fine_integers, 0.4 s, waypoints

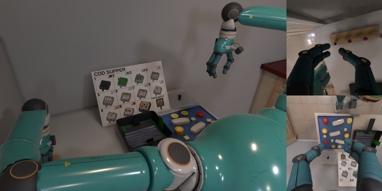R 321 -188 359, 0 0 -100, 0 100 0, 50, tips 0 -34 146, 12 33 147, -12 33 147. L 369 535 119, -9 8 -99, 93 -35 -11, 20, tips 0 20 145, 12 -18 146, -12 -17 146. Base. Camera -214 461 712, 75 -40 -52, -47 -88 0
32065,-18810,35878,-17,-31412,-20,4987,0,-3417,14571,1151,3280,14683,-1152,3280,14683,36889,53500,11905,-24859,-17209,404,2020,0,1960,14466,1152,-1792,14576,-1152,-1749,14566,0,0,0

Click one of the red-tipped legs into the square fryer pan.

32029,-18785,35935,-14,-31425,-17,5076,0,-3397,14571,1152,3339,14684,-1151,3339,14684,36899,53488,11562,-24804,-17392,436,2457,0,2172,14548,1151,-2016,14702,-1151,-2024,14618,-30,-1,1
